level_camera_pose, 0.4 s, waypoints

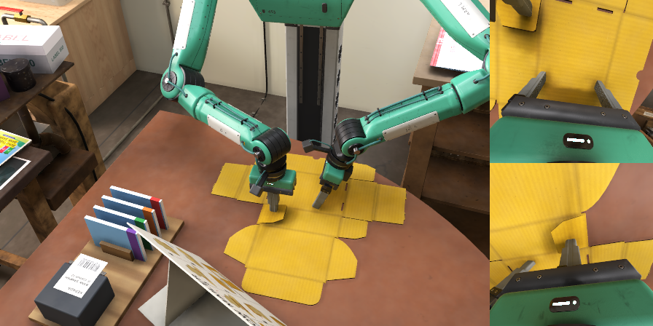R 10 987 921, 0 100 0, -96 0 28, 0. L 139 994 980, -32 94 9, 28 0 96, 100. Base. Camera 1011, -5 67 74, 100 7 0
R502747480500600500404500528000 L535748495468594509528500596100 B500500500

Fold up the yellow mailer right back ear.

R490738489500600500404500528000 L535752495468594509528500596100
